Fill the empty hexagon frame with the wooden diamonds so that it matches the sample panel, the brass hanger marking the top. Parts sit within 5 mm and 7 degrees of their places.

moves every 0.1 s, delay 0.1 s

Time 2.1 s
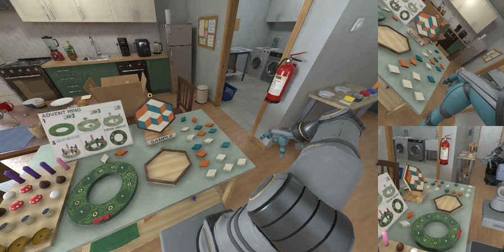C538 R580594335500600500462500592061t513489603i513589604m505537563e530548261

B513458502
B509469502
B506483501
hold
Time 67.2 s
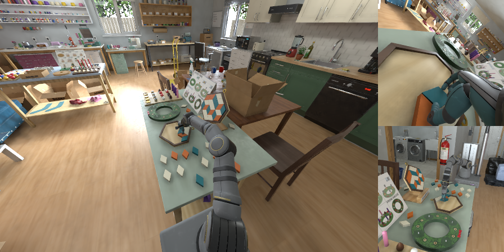C538 R484653424497600499462500592022t514515591i514562592m505538554e533593331

R502497499t499497500i499505500m500499504
R502489498m500499506
R502479495500499500500m500499506
R502473480500495500500m500500504
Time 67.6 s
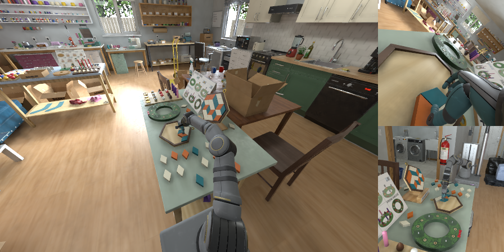C538 R484652424497600499462500592026t514512591i513566592m505537558e534593331

R502473463501491500500e523470483
R503479446501487500500e533464475
R503486437501485500500m500500501e534465471
R503492433500484500500e531468469
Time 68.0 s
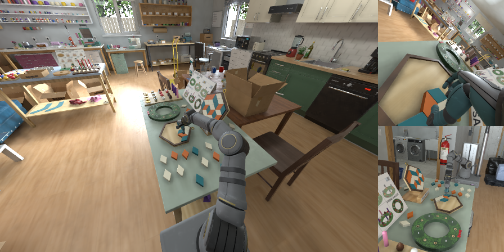C538 R484643412497600500452499588027t513512591i513567592m505537561e541583325

R503494431500484500500e528473468
R503494431499484500500
R504494431499483500500
R504494434499484500500
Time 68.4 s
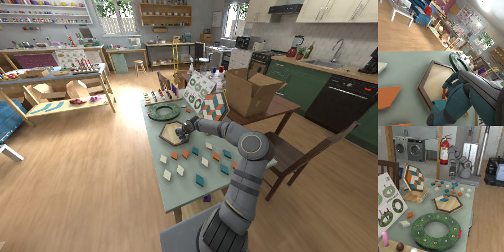C538 R485641390498600500437499578027t513512591i513567592m505537562e552572313

R504494438500485500500
R503494447500487500500
R503495456500489500500
R502497467499492500500
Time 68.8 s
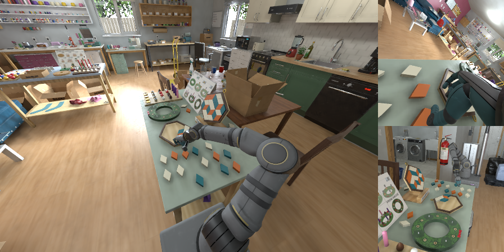C538 R486639370498600500425499566027t513512591i513567592m505537562e560567301

R502498476499494500500e507502494
R501499486
hold
R502500498
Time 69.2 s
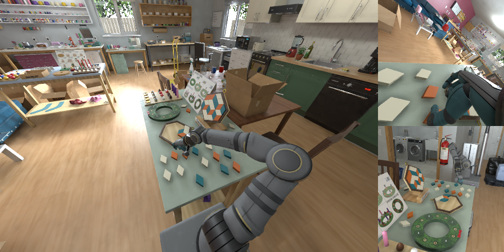C538 R486638363499600500421499561027t513512591i513567592m505537562e564568296

hold
hold
B499497500
B498487500
B496473500
